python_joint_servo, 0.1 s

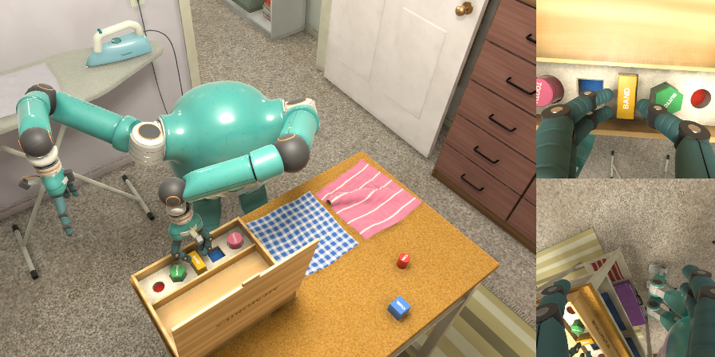R joints 113 146 -63 127 -58 98 10, 261 -460 175, 10 1 -99, -99 -7 -10, 126, tips 0 -75 146, 12 74 147, -12 74 147. L joints 147 17 -91 84 -69 83 27, 408 -149 80, 13 9 -99, 39 -92 -3, 27, tips 0 22 146, 12 -22 147, -12 -22 147. Torso joints 361. Base. Camera 1115 -101 1136, -65 15 -74, 22 98 0
right.servo_j([1.974, 2.542, -1.099, 2.222, -1.019, 1.704, 0.180])
right.gripper.move(0.126)
right.move_thumb(0.000, -0.075, 0.146)
right.move_index(0.012, 0.074, 0.147)
right.move_middle(-0.012, 0.074, 0.147)
left.servo_j([2.558, 0.301, -1.583, 1.464, -1.199, 1.442, 0.463])
left.gripper.move(0.027)
left.move_thumb(0.000, 0.022, 0.146)
left.move_index(0.012, -0.022, 0.147)
left.move_middle(-0.012, -0.022, 0.147)
torso.move(0.361)
base.move(0.000, 0.000, 0.000)

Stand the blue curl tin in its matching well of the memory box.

left.servo_j([2.561, 0.303, -1.579, 1.458, -1.195, 1.450, 0.458])
left.gripper.move(0.028)
left.move_thumb(0.000, 0.023, 0.146)
